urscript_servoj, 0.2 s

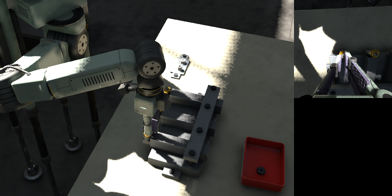R joints 65 104 -71 111 -70 102 -151, 649 -46 92, 0 0 -100, -38 92 0, 8. Torso joints 583. Base. Camera 1134 -553 895, -50 51 -70, 72 70 0
servoj([1.1265, 1.8173, -1.2366, 1.9436, -1.2142, 1.7816, -2.6376])
rq_move(239)
set_torso([0.583])
set_base([0.000, 0.000, 0.0000])

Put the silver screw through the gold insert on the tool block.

servoj([1.1352, 1.8416, -1.2561, 1.9390, -1.2005, 1.7562, -2.4348])
rq_move(255)
